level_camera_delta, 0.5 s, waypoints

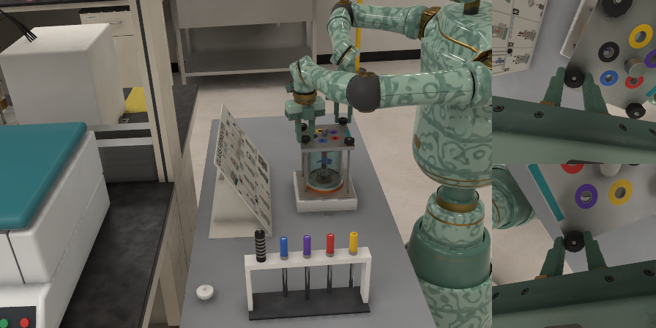R 268 733 1536, 0 100 0, -98 0 20, 28. L 135 735 1423, 0 100 0, 98 0 21, 27. Base. Camera 982, -3 50 87, 100 6 0

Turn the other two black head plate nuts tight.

R500503500500625500493 L500502500500625500495 B500500500
